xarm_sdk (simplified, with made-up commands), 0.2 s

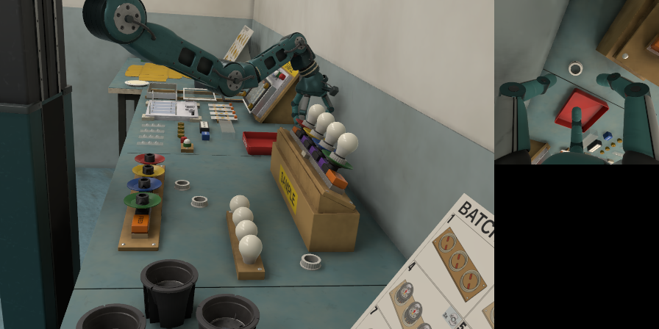R 548 406 930, 0 0 -100, -99 -17 0, 73, tips 0 -45 152, 38 22 153, -39 22 152. Base. Camera 406 -1067 1318, -2 94 -34, 100 5 7
arm.set_servo_cartesian([548.3, 406.3, 929.8, 179.9, -0.1, -80.2])
arm.set_gripper_position(417)
arm.move_thumb(0.0, -44.8, 152.1)
arm.move_index(38.4, 22.2, 152.5)
arm.move_middle(-38.6, 22.3, 152.4)
base.move(0.0, 0.0, 0.0)

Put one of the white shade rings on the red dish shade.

arm.set_servo_cartesian([557.1, 414.2, 912.6, 179.9, -0.1, -80.2])
arm.set_gripper_position(381)
arm.move_thumb(0.0, -39.8, 152.1)
arm.move_index(34.4, 19.2, 152.5)
arm.move_middle(-34.6, 20.3, 152.3)
